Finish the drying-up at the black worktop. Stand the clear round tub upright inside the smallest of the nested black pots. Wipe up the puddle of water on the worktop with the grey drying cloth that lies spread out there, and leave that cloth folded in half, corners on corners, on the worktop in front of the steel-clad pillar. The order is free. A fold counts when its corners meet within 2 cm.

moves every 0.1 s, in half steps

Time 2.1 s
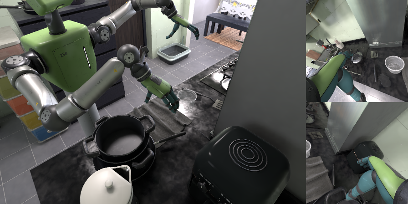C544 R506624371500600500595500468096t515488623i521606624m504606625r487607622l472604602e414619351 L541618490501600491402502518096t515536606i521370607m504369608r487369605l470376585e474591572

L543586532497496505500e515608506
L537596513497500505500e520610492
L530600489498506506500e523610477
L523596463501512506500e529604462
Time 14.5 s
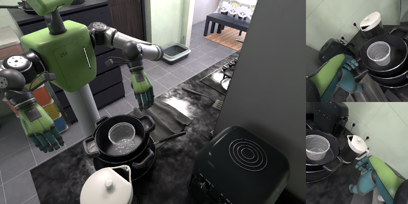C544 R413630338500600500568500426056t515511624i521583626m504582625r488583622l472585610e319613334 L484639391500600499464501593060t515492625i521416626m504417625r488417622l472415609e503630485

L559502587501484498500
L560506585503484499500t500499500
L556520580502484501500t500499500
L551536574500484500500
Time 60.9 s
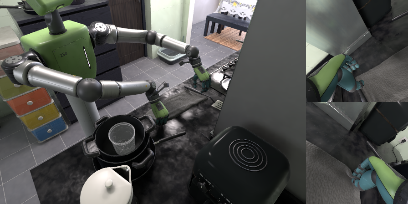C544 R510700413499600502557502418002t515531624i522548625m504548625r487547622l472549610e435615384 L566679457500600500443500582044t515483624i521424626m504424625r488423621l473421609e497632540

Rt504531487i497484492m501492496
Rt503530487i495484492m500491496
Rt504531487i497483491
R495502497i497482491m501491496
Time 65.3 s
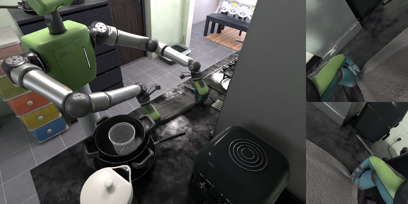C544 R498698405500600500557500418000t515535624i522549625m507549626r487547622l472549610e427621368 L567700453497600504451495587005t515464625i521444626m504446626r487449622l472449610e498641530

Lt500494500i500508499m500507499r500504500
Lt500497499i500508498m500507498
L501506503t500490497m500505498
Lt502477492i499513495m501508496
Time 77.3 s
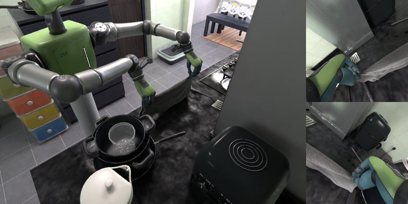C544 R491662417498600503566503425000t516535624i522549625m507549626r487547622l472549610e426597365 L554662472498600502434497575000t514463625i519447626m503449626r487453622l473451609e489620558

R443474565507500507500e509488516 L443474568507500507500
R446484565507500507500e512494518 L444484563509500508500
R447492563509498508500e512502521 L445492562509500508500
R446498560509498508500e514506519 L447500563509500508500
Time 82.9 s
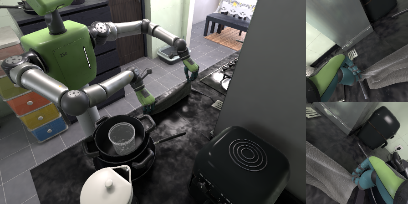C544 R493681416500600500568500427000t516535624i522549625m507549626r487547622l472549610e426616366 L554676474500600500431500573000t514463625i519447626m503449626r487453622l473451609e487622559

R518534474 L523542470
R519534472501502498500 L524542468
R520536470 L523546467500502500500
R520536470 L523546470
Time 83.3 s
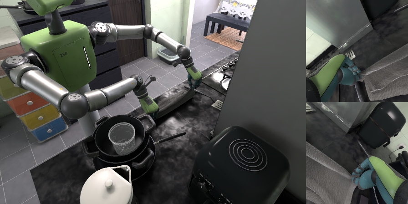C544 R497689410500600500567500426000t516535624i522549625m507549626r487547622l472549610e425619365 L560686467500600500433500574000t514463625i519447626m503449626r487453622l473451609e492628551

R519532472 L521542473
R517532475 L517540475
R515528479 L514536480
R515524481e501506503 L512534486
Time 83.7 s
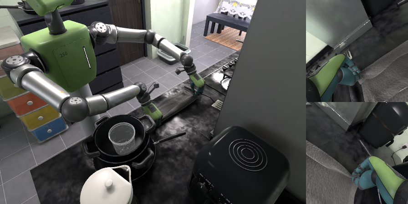C544 R501696404500600500567500426000t516535624i522549625m507549626r487547622l472549610e425623365 L564695461500600500433500574000t514463625i519447626m503449626r487453622l473451609e494634544

R511518488500498500500 L508524491498498499500
R507510493 L505514493
L502506497501498498500
R501502498 L500504500
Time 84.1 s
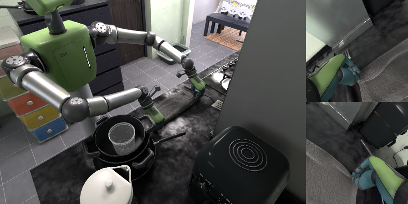C544 R503698402500600500568500427000t516535624i522549625m507549626r487547622l472549610e425624365 L565698460500600500432500573000t514463625i519447626m503449626r487453622l473451609e495636542

hold
hold
L500506500501500503500
L500510500504500505500
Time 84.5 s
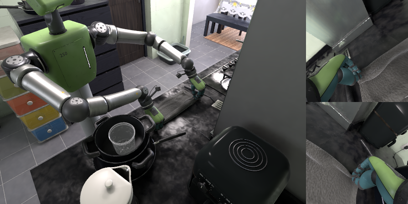C544 R503698402500600500568500427000t516535624i522549625m507549626r487547622l472549610e425624365 L565698460500600500432500573000t514463625i519447626m503449626r487453622l473451609e495636542

L503512499507500507500
L504510498512500511500t505466484
L502506497514500515500t503474489i500514494m501505496r500496500l499496500
L501504498516500516500t502491496i501498499m501496498r500493500l499491500
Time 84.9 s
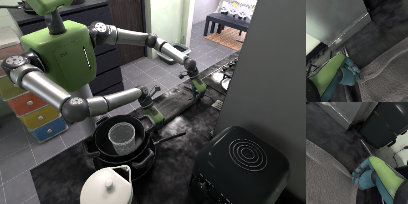C544 R503698402500600500568500427000t516535624i522549625m507549626r487547622l472549610e425624365 L565700459492599508432489573000t514463625i520447626m504449626r487453622l473451609e497637536

L500504500517500514500t501503499i502491500m500490500r500488501l498487500
L499504502515500513500t500506500i502490500m500490500r500492500l500491500
L496502502510500510500t500507500i501494499m500492500r500492500l500494500
L496500502t500507501m500493501l501497500
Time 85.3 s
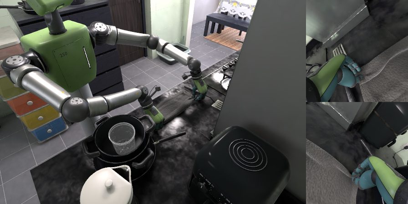C544 R503698402500600500568500427000t516535624i522549625m507549626r487547622l472549610e425624365 L564700460483597518434475571012t515466624i521439625m504440624r487442622l472439609e500636530

L495502504t500505500i500497499
L495502504502500501500t500506500i500496499m500493501r500496500l501496500
L497500505t500504500i500496500m500494501
L497500505t500504500i500495500m500492501r500495500l500495500
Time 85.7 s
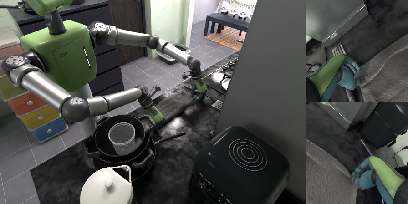C544 R503698402500600500568500427000t516535624i522549625m507549626r487547622l472549610e425624365 L564699461483597519434474571022t515472624i521435624m504435624r487436622l473434609e500636531

L495500504t500501500
L495500504t500503500i499495500m500492501r500495500l500495500
L497500505t500502500i499496501m500493501r500497500l500497500
L497500505t500504500i499495501m500491501r500496500l500495500
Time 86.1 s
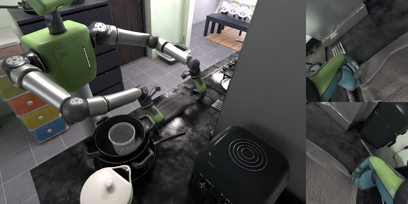C544 R503698402500600500568500427000t516535624i522549625m507549626r487547622l472549610e425624365 L563699462483597519434474571030t515474624i521429625m504430625r487431622l472429609e499635532

L497500505t500504500r500497500l500497500
L497502505t500507500i500495500m500491501r500496500l500496500
L497502505i500496500r500497500l500497500
L497500505t500508501i500495500m500491501r500496500l500496500
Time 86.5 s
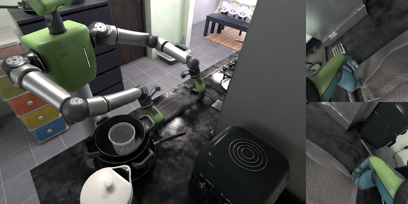C544 R503698402500600500568500427000t516535624i522549625m507549626r487547622l472549610e425624365 L562699463483597519434474571039t515479624i521424625m504425625r487427622l472425609e499635534

L497502505498500499500t500508501i500495500m500492501r500496500l500496500
L497502505497500498500t501509501i500494500m500491501r500495500l500495500
L497502505493500495500t501507500m500492501
L494504505491500492500i500495500m500491501r500496500l500496500
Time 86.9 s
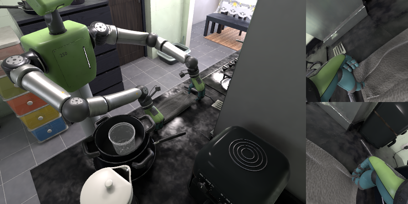C544 R503698402500600500568500427000t516535624i522549625m507549626r487547622l472549610e425624365 L561699464485597516434478571055t515488625i521418625m504419625r487422622l472420610e498635537

L493506507488500489500t500500499i499496500r500497500l500497500e489492534
L494506508488500489500
Lt499498500i499499500m499496500
L499502502497500498500i500501500m499498500r500499500
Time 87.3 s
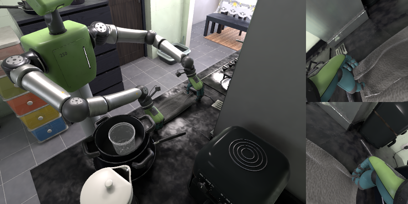C544 R503698402500600500568500427000t516535624i522549625m507549626r487547622l472549610e425624365 L560699465492599509433487573059t515488624i520414625m504414625r487419622l472417610e495634543

L500502500i500503500m499499500
Li500503500m499500501
Lt500499500r500501500l500501500
L500496500497500498500i500504500m500504500
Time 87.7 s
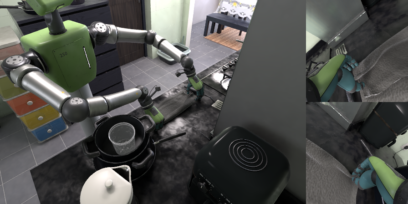C544 R503698402500600500568500427000t516535624i522549625m507549626r487547622l472549610e425624365 L560699465492599509433488573057t515487624i520416625m504415625r487419622l472417610e495634543

L500492500495498494500t500496500i500502500m500501500r500503500l500502500
L497492501495496494500t501487499i500506500m501503499l500502500
L494496501495494497500t500499500i500501500m500501500r500501500l500501500
L493502503493492495500t500503500m500503500r500499500l500499500
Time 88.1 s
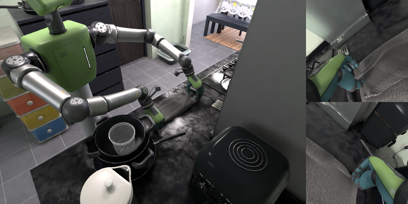C544 R503698402500600500568500427000t516535624i522549625m507549626r487547622l472549610e425624365 L560698465496600504430494571045t515479624i520421625m504418625r487421622l472419610e494633546

L491506503495492494500r500498500
L492508502495496494500
L497510501496498495500
L500510500497500498500
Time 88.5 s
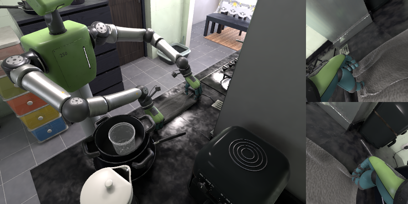C544 R503698402500600500568500427000t516535624i522549625m507549626r487547622l472549610e425624365 L558700465500600500427500569051t515486624i520420625m504420625r487420622l472418610e492633549

L500506500
L500504500498500499500i501500500
L500504500
hold
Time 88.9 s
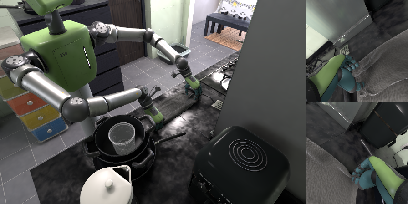C544 R503698402500600500568500427000t516535624i522549625m507549626r487547622l472549610e425624365 L559700465501600499428502569051t515486624i521420625m504421625r487420622l472418610e492633549

Lm500499500
Lt500503500i500497500m500496500r500497500l500497500
L498504503502504501500t500510500i500491500m500489500r500492500l500491499
L498504506502508501500t500512500i500488500m501487500r500491500
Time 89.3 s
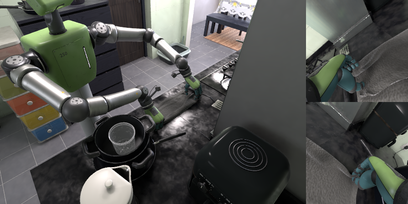C544 R503698402500600500568500427000t516535624i522549625m507549626r487547622l472549610e425624365 L558700465501600499428501569053t515487624i521419625m504419625r487418622l472416610e492633549

L500504507500510500500t500513500i500489500m501488500
L497504508500512500500t500511499i500495500m500492500
L497504508500512500500i500501500m500498500l501499500
L500502507500510500500t500495500i500504500m499502500r500503500l501502501
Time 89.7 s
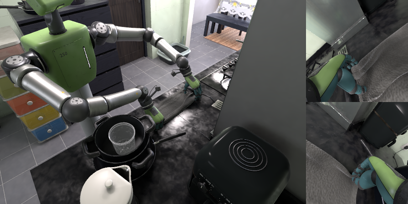C544 R503698402500600500568500427000t516535624i522549625m507549626r487547622l472549610e425624365 L558700466501600499434501575079t516500624i521408625m504405625r487410622l472409608e491632550

L500502507500510500500t500482500i499509500m500506500
L500502507500510500500t500470499i499513501m500509500
Lt500473497i499513500m500509500r500503500l500503500
L501502503t499484498m500508500r500507500l500507500
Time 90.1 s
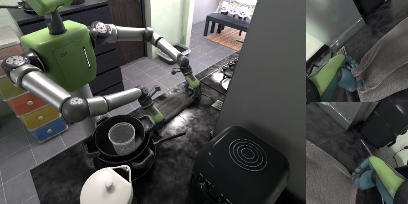C544 R503698402500600500568500427000t516535624i522549625m507549626r487547622l472549610e425624365 L558700468500600499439501579044t517476624i520420626m504414625r487413622l473412609e491632551

Lt499495499i500507499m500509500r500512500l500511500
Lt499501501m500508500r500512500l500511500
Lt499503501r500509500l500508500
Lt499503501m500504500r500506500l500506500
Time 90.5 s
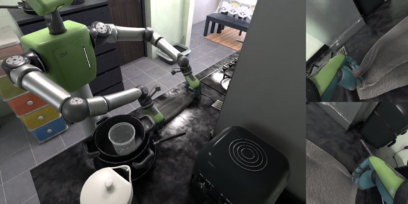C544 R503698402500600500568500427000t516535624i522549625m507549626r487547622l472549610e425624365 L558700468500600499439501579032t517471623i520427625m504423625r487427622l473425609e491632551

Lt499504501r500504500
Ll500503500
Li501501500m500501500r500502500
L500494500t499503500r500500499l499500500
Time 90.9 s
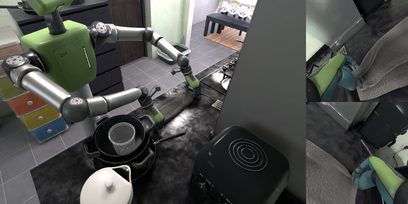C544 R503698402500600500568500427000t516535624i522549625m507549626r487547622l472549610e425624365 L558700468500600499439501579032t516474624i521427625m504426625r487431622l473429609e491632551

L500486500t499506500i500499500m500499500r500496500l500496500
L500470500t499508500i500497500m500498500r500493500l500493500
L500454500500502500500t499502500i500500501m500501500r500498500l500498500
L497454501500510500500t500497500i500502500m500501500r500504500l500504500
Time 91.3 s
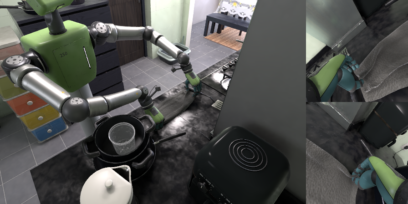C544 R503698402500600500568500427000t516535624i522549625m507549626r487547622l472549610e425624365 L558694468500600500439501580040t515480624i521425625m504425625r487426622l472424610e491630552

L495466504500518500500t501486498i500507499m500504499r500505500
L492478509500526500500t502478495i500511498m500505499
L492486512500532500500t499503501i500500501m500502500r500498500l500498500
L492490512502534501500i500496501
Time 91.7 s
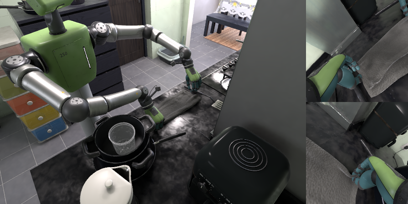C544 R503698402500600500568500427000t516535624i522549625m507549626r487547622l472549610e425624365 L556689470501600499455501589018t516464621i521434624m504430624r487430622l472429610e490628554

L490492510502536501500
L489490509500536500500
L490492510500534500500
L493494510500528500500
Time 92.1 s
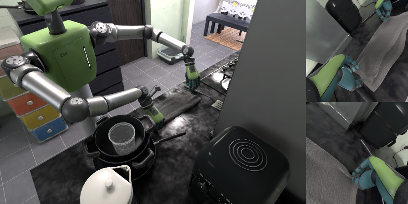C544 R503698402500600500568500427000t516535624i522549625m507549626r487547622l472549610e425624365 L554687472500600500481500598035t514478624i521428625m504429625r487428622l472426610e491629553

L495494507500520500500
L497498505500512500500
hold
L500500500
